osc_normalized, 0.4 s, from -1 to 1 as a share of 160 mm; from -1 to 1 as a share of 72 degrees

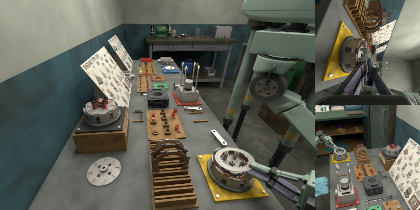R 538 102 89, -4 -97 -24, -1 -24 97, 1. Base. Camera 903 116 431, -58 -64 -51, -75 67 1

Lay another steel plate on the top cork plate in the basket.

[0.001, 0.001, -0.045, 0.000, 0.000, 0.000, 1.00, 0.000, 0.000, 0.000]
